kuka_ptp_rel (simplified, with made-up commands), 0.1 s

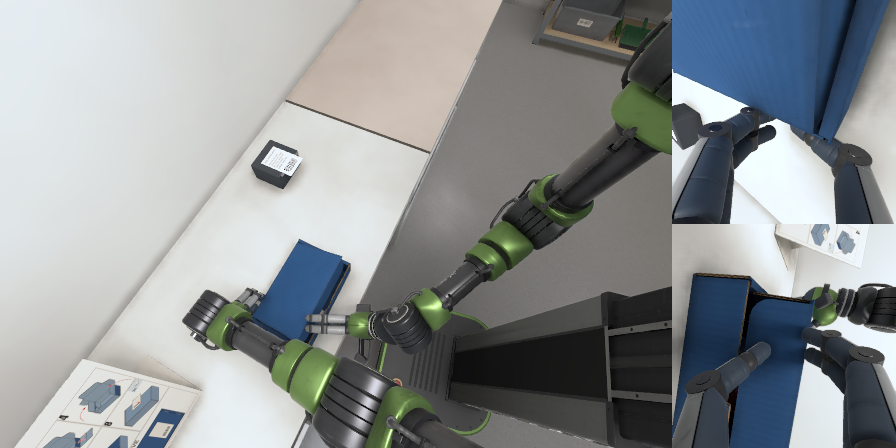R joints -54 -9 94 -30 -65 45, 460 63 123, 94 20 -27, 23 21 95, 32, tips 0 -22 145, 12 26 148, -12 28 147. L joints -10 36 38 -6 -71 -87, 642 54 61, -5 -56 -82, 15 81 -56, 13, tips 0 15 145, 12 -14 147, -12 -15 146. Torso joints 805. Base. Camera 355 138 903, 16 -39 -91, -96 -29 -4

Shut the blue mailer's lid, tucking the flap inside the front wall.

R: PTP_REL {A1 -0.07, A2 0.00, A3 -0.32, A4 -0.07, A5 0.37, A6 0.29}
R: GRIP(32.2)
R: SET_thumb({thumb_x 0.0, thumb_y -1.3, thumb_z 0.0})
R: SET_index({index_x 0.0, index_y -1.4, index_z -1.1})
R: SET_middle({middle_x 0.0, middle_y -1.5, middle_z -0.6})
L: PTP_REL {A1 -0.01, A2 -0.03, A3 0.07, A4 0.00, A5 -0.03, A6 0.00}
L: GRIP(12.9)
